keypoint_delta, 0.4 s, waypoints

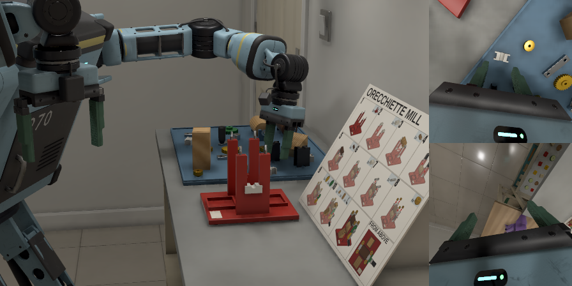R -235 289 971, 0 100 0, 72 0 69, 110. L 150 481 1552, -15 98 -11, -60 0 80, 50. Base. Camera 543, 0 28 96, 100 1 0

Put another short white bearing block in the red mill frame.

R500500500 L498532498 B500500500
